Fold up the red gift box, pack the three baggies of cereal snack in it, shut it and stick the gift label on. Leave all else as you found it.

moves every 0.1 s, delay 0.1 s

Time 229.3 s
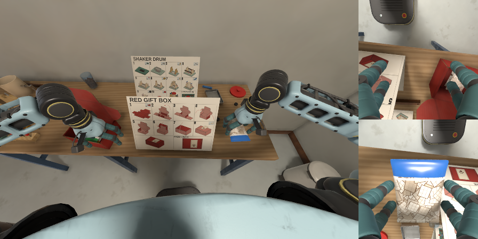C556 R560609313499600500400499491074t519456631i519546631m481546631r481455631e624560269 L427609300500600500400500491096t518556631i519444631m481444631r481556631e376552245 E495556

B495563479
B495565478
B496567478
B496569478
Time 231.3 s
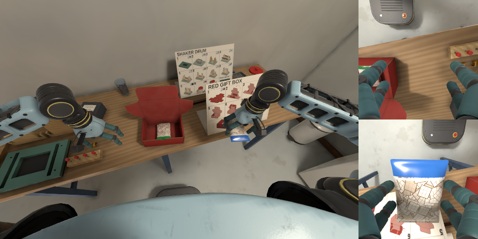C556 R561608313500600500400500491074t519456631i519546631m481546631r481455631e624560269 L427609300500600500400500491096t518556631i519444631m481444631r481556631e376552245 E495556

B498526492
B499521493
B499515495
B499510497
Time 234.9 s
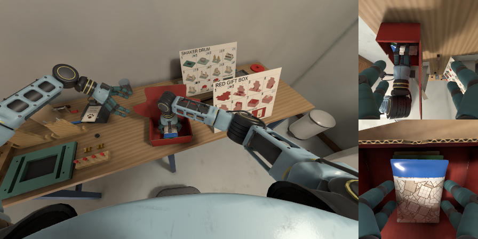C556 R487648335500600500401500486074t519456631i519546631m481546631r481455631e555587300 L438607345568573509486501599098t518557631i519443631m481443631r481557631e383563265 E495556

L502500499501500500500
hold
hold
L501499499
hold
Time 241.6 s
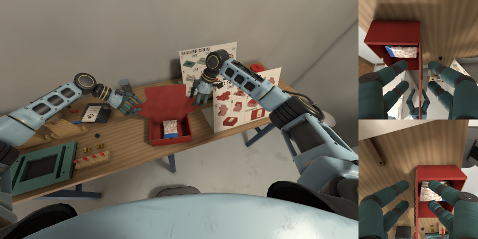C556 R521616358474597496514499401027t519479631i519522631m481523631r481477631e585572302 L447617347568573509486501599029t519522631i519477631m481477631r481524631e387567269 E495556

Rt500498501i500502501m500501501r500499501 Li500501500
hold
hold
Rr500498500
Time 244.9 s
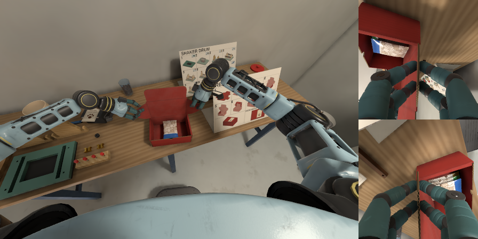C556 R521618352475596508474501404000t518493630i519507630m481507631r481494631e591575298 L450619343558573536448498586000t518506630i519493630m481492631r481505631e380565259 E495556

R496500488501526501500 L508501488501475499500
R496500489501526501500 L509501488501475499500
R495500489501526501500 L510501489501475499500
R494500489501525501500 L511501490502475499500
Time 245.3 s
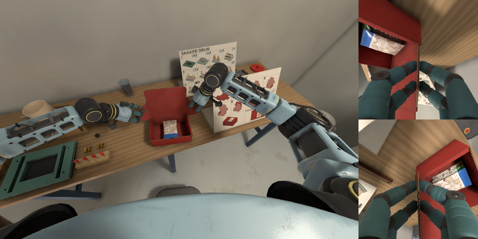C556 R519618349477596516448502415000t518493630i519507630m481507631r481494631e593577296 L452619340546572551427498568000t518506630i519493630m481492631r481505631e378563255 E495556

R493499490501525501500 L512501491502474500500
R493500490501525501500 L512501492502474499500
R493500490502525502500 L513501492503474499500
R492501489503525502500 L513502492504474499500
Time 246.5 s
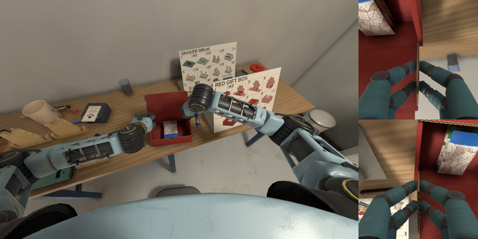C556 R513620341492591541402501479000t519494630i519507630m481507631r481494631e589584294 L461620333495561579400499495000t518506630i519493630m481493630r481506631e391583264 E495556

R493502494504516504500 L510503496505483498500
R495502494504512503500 L508503497505487499500
R497504493507508503500 L506505495507492500500e515511504
R499506490511504502500 L503508492511495501500e508508499
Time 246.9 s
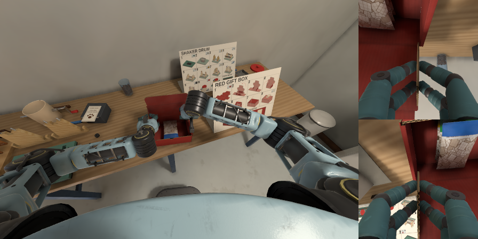C556 R511621340496589546400497496000t519494630i519507630m481507631r481493631e585587294 L464621332482556581403502477000t518506630i519493630m481493630r481506631e399591268 E495556

R501510488516501502500 L502512488516499502500
R502513486519498502500 L501515487519501503500
R502515485521497502500 L501518486521502504500
R502516485522497501500 L500519487521503505500
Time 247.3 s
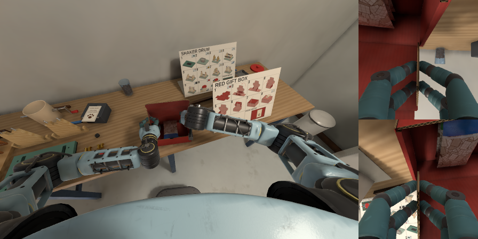C556 R511624337495579561400495497000t519494630i519507630m481507631r481494631e588590291 L464624330480542589403504476000t518506630i519493630m481492631r481506631e401594267 E495556

R503518486522496501500 L500520488521504506500
R503518487522495500500 L499520489521505506500
R503517489521493498500 L498519490520506507500i500522487r500477487
R504514491518493497500 L498517491517507508500
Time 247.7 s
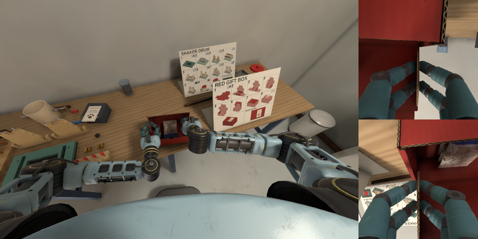C556 R512630334491563578400496492000t519494630i519507630m481507631r481493631e592593285 L464630327482519597402504481000t518506630i519493630m481492631r481506631e402597263 E495556

R503510494512494497500 L498512494511506507500
R501505496 L499507496506504504500
hold
hold
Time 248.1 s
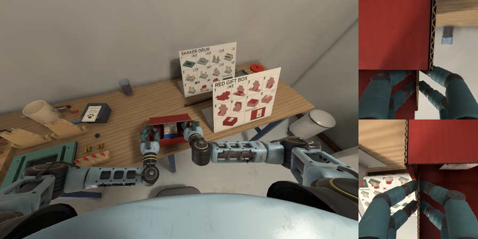C556 R513633332488552584401500486000t519494630i519507630m481506631r481493631e595594281 L463633325487506599401500487000t518506630i519493630m481493630r481506631e402598261 E495556

R500499499501500500500
hold
R499499499
hold
Rt500510495i500484491m500483490r500518490 Lt500484492i500526484m500526485r500473483
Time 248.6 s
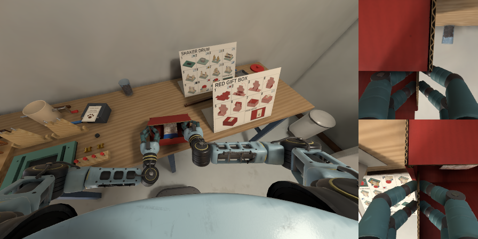C556 R513633332488551585401500486000t519494630i519507630m481506631r481493631e595594281 L463633325487505599401500487000t518506630i519493630m481493630r481506631e402598261 E495556

Rt500504498i500494497m500494497r500506497 Lt500481489i500530479m500530480r500469478
Rt500499500i500501500m500501500r500499500 Lt500480488i500531478r500468477
R500499499t500497500i500503500m500503500r500497500 Lm500530479
Rt500495500i500505500m500505500r500496500
Rt500488500i500512500m500513500r500488499
Rt500487500i500510500m500511500r500488499
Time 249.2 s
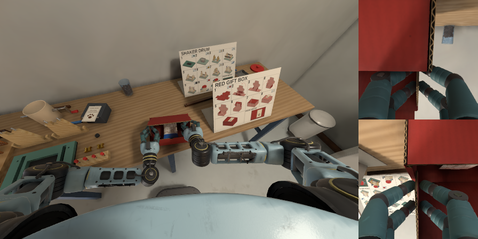C556 R513633332488551585401500486007t519488631i519511631m481511631r481488631e595594281 L464633325487505599401500487000t518506630i519493630m481493630r481506631e402598261 E495556

Rt500492500r500493500
Rt500499500i500503500m500503500
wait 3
R500499498
R502494491
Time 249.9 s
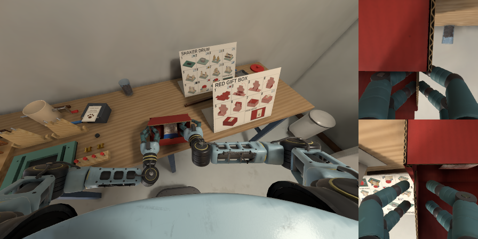C556 R513633332488551585401500486024t519480631i519520631m481520631r481479631e595594281 L464633325487505599401500487000t518506630i519493630m481493630r481506631e402598261 E495556

R504488483500501500500
R509482475499503500500
R517480473497508500500
R534484483494517500500e508497496
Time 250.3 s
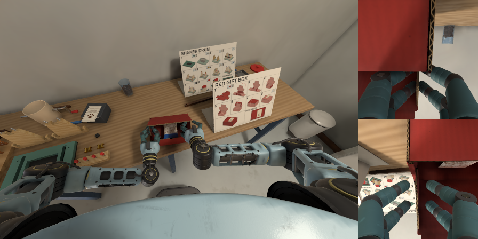C556 R514630328489552585401500487024t519480631i519520631m481520631r481480631e596594280 L464633325487505599401500487000t518506630i519493630m481493630r481505631e402598261 E495556

R547488498489524499500
R546485516482516497500
R536478528475502496500
R522471535470487496500
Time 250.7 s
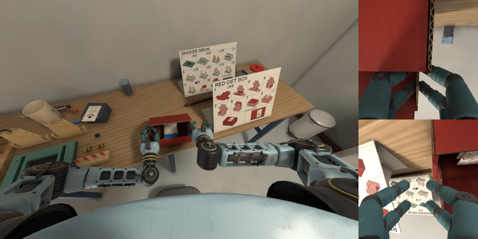C556 R526625326505560580400501505024t519480631i519520631m481520631r481480631e600592279 L464633325487505599401500487000t518506630i519493630m481493630r481505631e402598261 E495556

R511467536469478497500
R503465535470472498500
R498466532473468497500
R492468526478464495500
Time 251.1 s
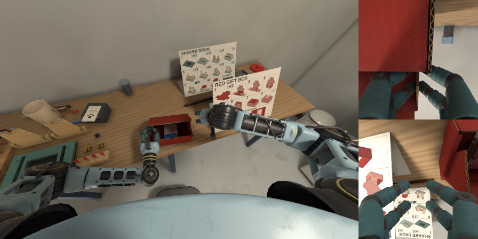C556 R532617337497583556401505486024t519480631i519520631m481520631r481480631e606579284 L463633325487505599401499487000t518506630i519493630m481493630r481506631e402598261 E495556

R487471519484461493500
R484474513489460491500
R482477510492459490500
R482479508494458489500
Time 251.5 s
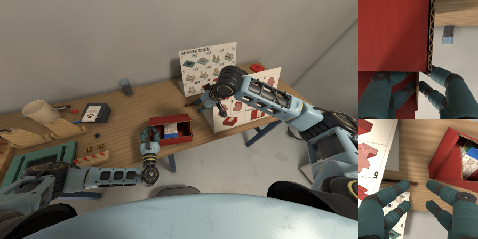C556 R528608344486593533415506448024t519480631i519520631m481520631r481480631e602572291 L464633325487505599401499487000t518506630i519493630m481493630r481506631e402598261 E495556

R481480508495458489500
R481480508495458489500
R481480508495458489500
R479480507495458489500
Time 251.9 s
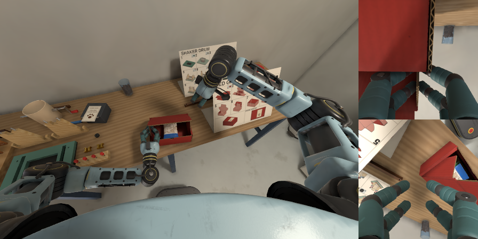C556 R522602347485597520448509415024t519480631i519520631m481520631r481480631e594568299 L464633325487505599401499487000t518506630i519493630m481493630r481505631e402598261 E495556

R474481506495459489500
R462486500495466490500
R450493494495473491500
R440499489495480492500
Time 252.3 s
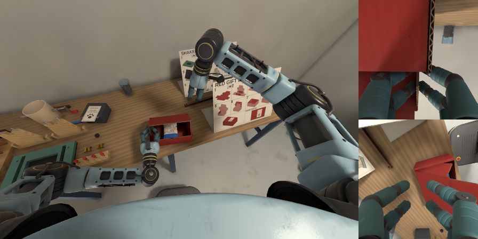C556 R514596349491599508491507401024t519480631i519520631m481520631r481480631e582563306 L464633324487505599401499487000t518506630i519493630m481493630r481506631e402598261 E495556

R437502486496485493500
R444503487497490495500
R456503488498493496500
R473502492
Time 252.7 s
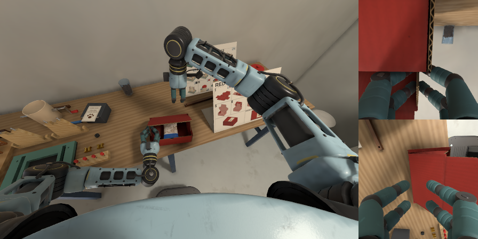C556 R496596345498600501510501401024t519480631i519520631m481520631r481480631e563560310 L464633324487505599401500487000t518506630i519493630m481493630r481505631e402598261 E495556

hold
hold
R499499499
hold
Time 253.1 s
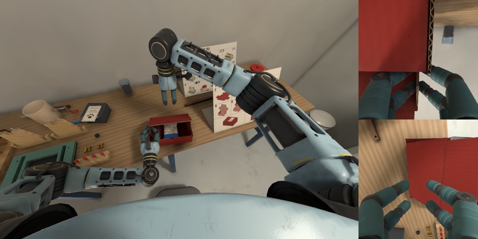C556 R489597343500600500514500401024t519480631i519520631m481520631r481480631e556559311 L464633324487505599401499487000t518506630i519493630m481493630r481505631e402598261 E495556

hold
R501501497t500494500i500507500m500507500r500494500e502495501
R502502494t500482500i500519500m500518500r500482500e505495501
R503503492t500471500i500529500m500529500r500471500e507495501
R503504491t500465500i500536500m500536500r500464500e507495501
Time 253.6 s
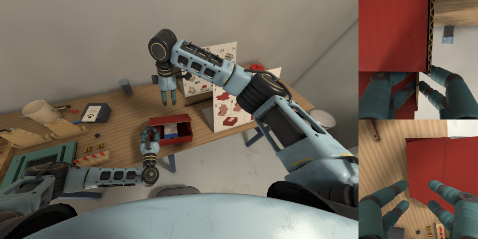C556 R489597343500600500514500401037t519473631i519526631m481526631r481474631e557559311 L464633324487505599401499487000t518506630i519493630m481493630r481505631e402598261 E495556

R503504491499500500500t500473500i500529500m500530500r500470499
R502504491t500484499
R502504491
R502505490
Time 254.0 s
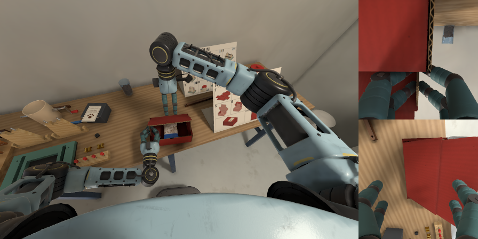C556 R490598340500600500513500401109t519437631i519562632m481562632r481438632e559558311 L464633324487505599401499487000t518506630i519493630m481493630r481505631e402598261 E495556

R503508487r500499500
R503512483i500501500
R504515480
R503518479
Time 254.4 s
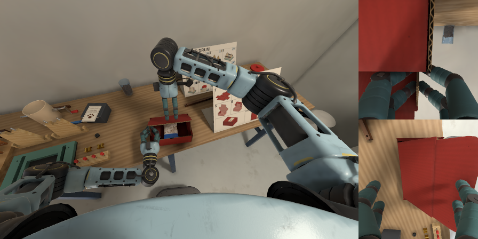C556 R490601337500600500514500401112t519435631i519565631m481565631r481435631e561560311 L464633324487505599401499487000t518506630i519493630m481493630r481505631e402598261 E495556

R503520481
R503521484m500500499
R502522487 Lt501481489i499531477
R502524490500499500500i500501499
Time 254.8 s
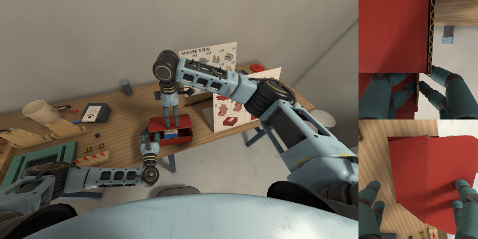C556 R491607331500600500513500401112t519435631i519565632m481565632r481435631e563563310 L464633324487505599401499487000t518506630i519493630m481493630r481505631e402598261 E495556

R501524493
R501525496
R501525498m500501500
R501523500
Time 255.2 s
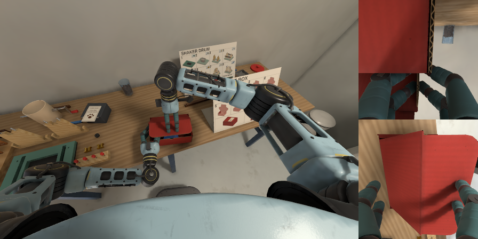C556 R491614329500600499514499401112t519435631i519564631m481564631r481435631e564567309 L464633324487505599401499487000t519506630i519493630m481493630r481505631e402598261 E495556

R501517501
R501509500
R501499498
R501490497m500499501
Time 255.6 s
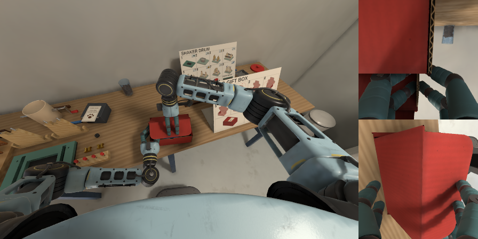C556 R491619329500600499514499401112t519435631i519566631m481566631r481435631e564569308 L464633324487505599401499487000t519506630i519493630m481493630r481505631e402598261 E495556

R501484497
R501481497
R501482499
R501485500i500499501
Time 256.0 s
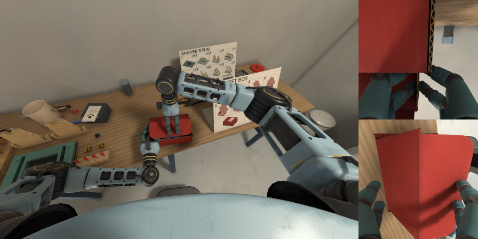C556 R491616328500600499514499401112t519435631i519566630m481566631r481435631e565568309 L464633324487505599401499487000t519506630i519493630m481493630r481505631e402598261 E495556

hold
R500495499
R500498499m500498500
hold
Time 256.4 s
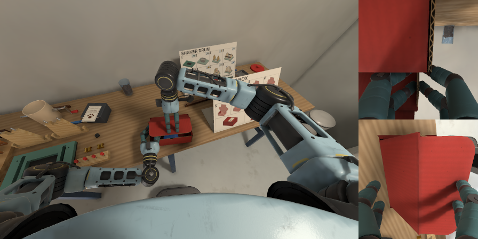C556 R491612329500600499514499401112t519435631i519566631m481566631r481435631e565566309 L464633325487505599401499487000t519506630i519493630m481493630r481505631e402598261 E495556

hold
Ri500499500
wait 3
Rm500500501
hold
R500500499
hold
hold
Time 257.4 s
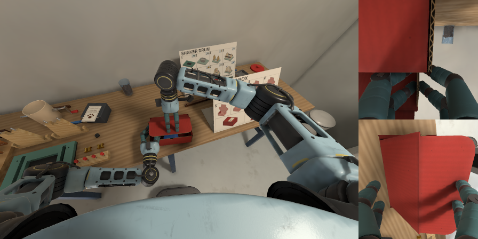C556 R491612329500600499514499401112t519435631i519565631m481565632r481435631e564566309 L464633325487505599401499487000t519506630i519493630m481493630r481505631e402598261 E495556

Rt500512500i500488500m500489500r500512500 Lt500490495i500518490m500517492r500483491
Rm500489499 Lt500499500i500499500m500499500r500499500
Rt500511500i500489500m500490500r500511500 Lt500502500i500498500m500498500r500502500
Ri500496499m500492499r500503499 Lt500504500i500496500m500496500r500504500
Rt500503500i500496500m500496500r500504500 Lt500511500i500490500m500490500r500512500
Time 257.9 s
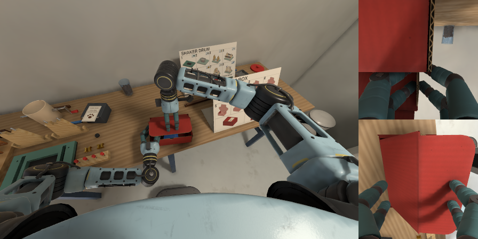C556 R491612329500600499514499401091t519447631i519554631m481556631r481446632e564566309 L464633325487505599401499487000t519508631i519491631m481491631r481507631e402598261 E495556

Rm500496500 Lt500523500i500477500m500477500r500525499
Rt500506500i500491501m500492501r500509501 Lt500531500i500468500m500469500r500532499
Rt500513500i500479500m500480501r500519500 Lt500531500i500469500m500469500r500532500
Rt500499500i500499500m500499500r500499500 Li500479500
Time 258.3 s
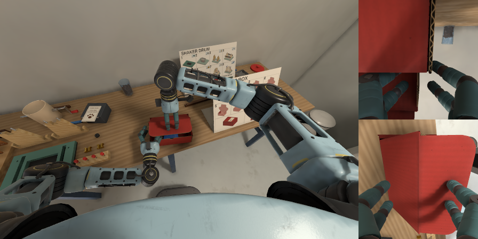C556 R491612329500600499514499401083t519451631i519550631m481551631r481451632e564566309 L464633325487505599401499487042t519530631i519471631m481471632r481529631e402598261 E495556

Ri500506499r500494499
Rm500508499
Rm500507499
R501500499i500502500m500505499 L501499494
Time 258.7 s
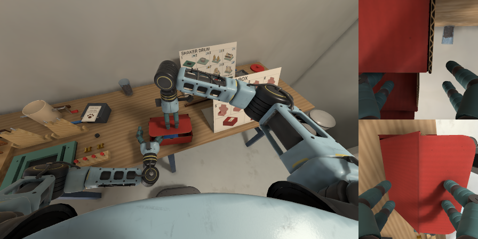C556 R491612329500600499514499401081t519451631i519548631m481548631r481452631e564566309 L464633324487505599401499487082t519550631i519451631m481451631r481549632e402598261 E495556

L502499485e500500499
L503498475
Rm500499500 L505497466
R501500498499500500500 L498496463499501501500
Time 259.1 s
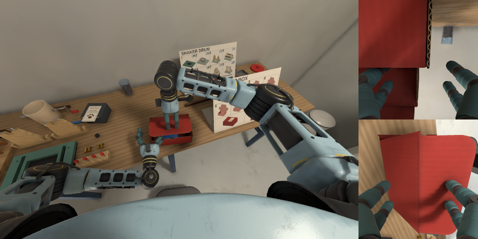C556 R491612329500600499514499401083t519450631i519550631m481552631r481450631e564566309 L464633321487505599401499487083t519550631i519451631m481451631r481550632e402598260 E495556

R501502497497500500500m500498501 L484494463497504503500
R501503497494500500500 L467494469494508505500
R501505496492500499500m500499500 L453493478492512507500
R500505495490500499500i500501500 L449493489488517510500
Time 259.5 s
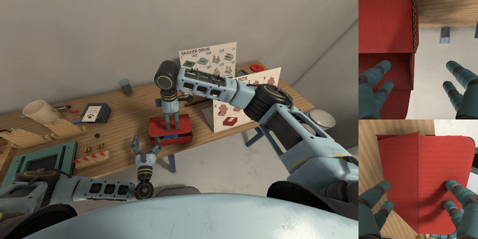C556 R491613328500600496514496401083t519450631i519550631m481551631r481450631e564567309 L460632310491509599400496491083t519550631i519451631m481450631r481550632e396596255 E495556

R501506494489500499500 L454493499484523513500
R501505495489500499500 L463494506480527515500
R502505496490501499500 L470494509478530517500
R502504496493500499500 L475495510477531517500
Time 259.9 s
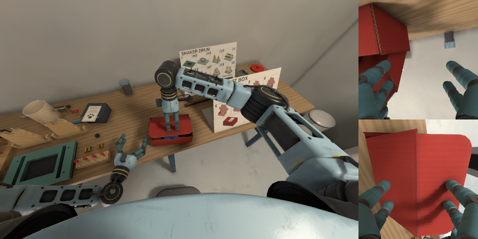C556 R492614327502599485514484402083t519450631i519550631m481550631r481450631e562568309 L446630309511525596402484515083t519550631i519451631m481450631r481550631e379574244 E495556

L477495510477531517500
L481495510479528515500
Ri500501500 L487494509483524511500
L494493509487520508500
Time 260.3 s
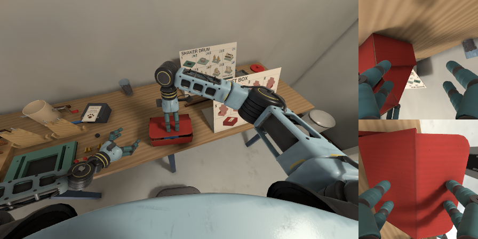C556 R492615326503598478514478403084t519450631i519550631m481550631r481450631e561569309 L438631312532553579417475550083t519550631i519450631m481450631r481550631e373556231 E495556

L498494510490517507500
L500495510491516507500
Rm500500501 L506499514488518509500
L516502520484523511500
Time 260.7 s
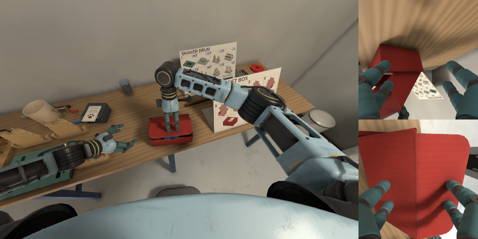C556 R492615326503598478514478403084t519450631i519550631m481550631r481450631e561569309 L436630315541566563432476569083t519550631i519450631m481450631r481550631e373553229 E495556

L527504525479528513500
Rm500499500 L534504529477532515500
L538505530477533515500
L540507529478531515500
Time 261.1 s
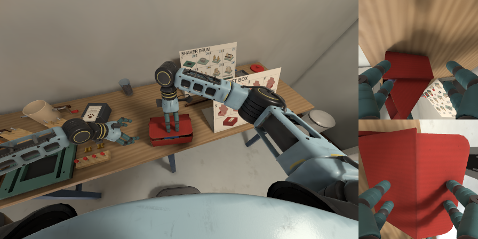C556 R492615326503598478514478403084t519450631i519550631m481550632r481450631e561569309 L441632323543582538455483588083t519550631i519450631m481450631r481550631e375560245 E495556

L537510523483524512500e538516573
L532512514489515508500
L523511506
hold
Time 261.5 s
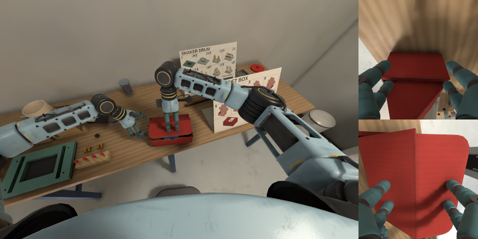C556 R492615326503598478514478403084t519450631i519550631m481550631r481450631e561569308 L452636330538592507484499599083t519550631i519450631m481450631r481550631e385566267 E495556

L506503500500501501500
Ri500499500
hold
Rm500501500
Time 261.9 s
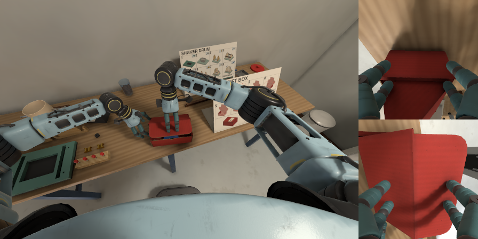C556 R492615326503598478514478403084t519450631i519550631m481549631r481450631e561569309 L455637331537593505486500599083t519550631i519450631m481450631r481550631e388567271 E495556

hold
L502502497
Rm500501499 L503506495
L505510493
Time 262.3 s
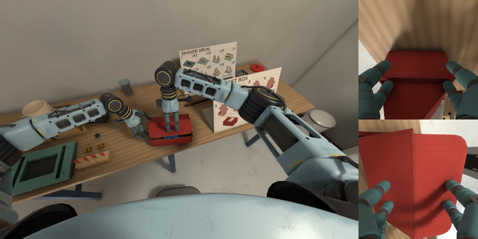C556 R492615326503598478514478403084t519450631i519550631m481550631r481450631e561569308 L455638331537593505486500599083t519550631i519450631m481450631r481550631e388567271 E495556

L505512493500499500500
Ri500501500m500501500 L504512494
L503511495
Rm500500501 L503510496m500498500
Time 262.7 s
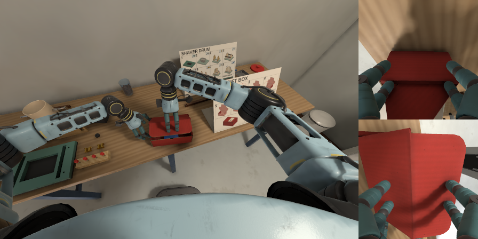C556 R492615326503598478514478403083t519450631i519550631m481550631r481450631e561569309 L456640330538592505486500599083t519550631i519450631m481452631r481552631e388568271 E495556

L503509497r500497500
L503508498m500496501
Rm500499500 Lm500495501r500495501
Lm500495501
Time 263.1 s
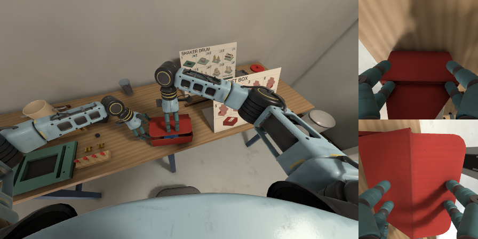C556 R492615326503598478514478403084t519450631i519550631m481551631r481450631e561569309 L456640330539592505486501599083t519550631i519450631m481453630r481553630e388568271 E495556

Lm500494501r500495501
Lr500495501
Lm500494501r500494501
Lm500494501
Lm500493501
Rm500498500 Lr500494502
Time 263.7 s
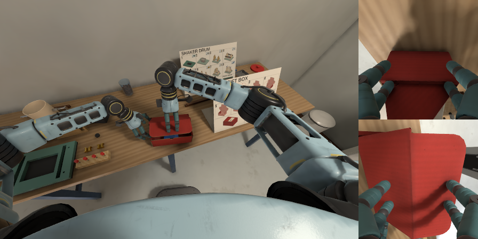C556 R492615326503598478514478403084t519450631i519550631m481551631r481450631e561569309 L456640330539592505486501599083t519550631i519450631m481452631r481551630e388568271 E495556

R502501498503500501500
R503504495509500502500 Lm500493500r500494502
R504508492515500502500 Lr500494501
R504511491520500502500
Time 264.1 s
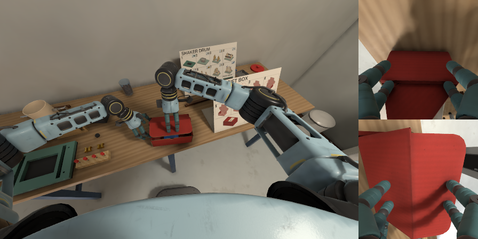C556 R492616326502598481514481403084t519450631i519550631m481550631r481450631e562569309 L456640330539592505486501599083t519550631i519450631m481451632r481551631e388568271 E495556

R503513494522500503500m500499500 Lm500493499
R502516499522500503500i500499500 Lr500493501
R501518506518500503500
R500520511
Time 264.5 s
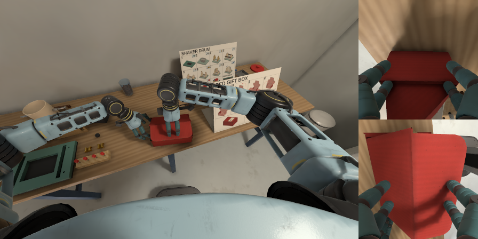C556 R492620324500600504514504401085t519450631i519551631m481551631r481450631e568571308 L456640330538592505485500599083t519550631i519450631m481449631r481551631e388568271 E495556

R499520515504500501500
R499520517498500500500i500497501m500497501 Lm500495500
R499519515494500500500i500496501m500496501 Lm500496500
R500517513492500500500i500495501m500495501
